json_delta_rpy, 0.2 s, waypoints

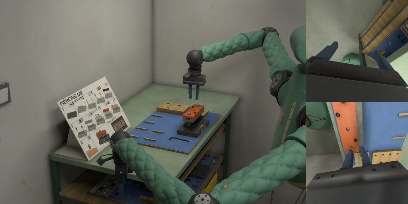R 478 -519 168, 1 0 -100, 96 -29 1, 23. L 814 91 -3, 0 0 -100, 0 -100 0, 110. Base. Camera 682 1642 960, 0 -94 -35, -100 0 0

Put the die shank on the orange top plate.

{"right": {"position": {"x": -2.7, "y": -15.9, "z": -5.8}, "rotation": {"roll": 0.1, "pitch": 0.0, "yaw": 25.5}, "grip": 0.24}, "left": {"position": {"x": 0.1, "y": 0.0, "z": -0.2}}}
